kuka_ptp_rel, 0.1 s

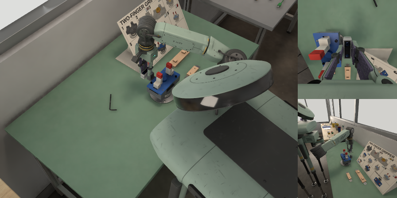R joints 81 107 -67 113 -64 103 -62, 600 -139 149, 0 1 -100, 98 18 0, 22. Torso joints 610. Base. Camera -106 454 1173, 45 -39 -80, -65 -76 0

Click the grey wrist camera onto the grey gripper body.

PTP_REL {A1 0.35, A2 -0.28, A3 -0.88, A4 -1.05, A5 -0.78, A6 -0.23, A7 -2.05}
GRIP(9.3)
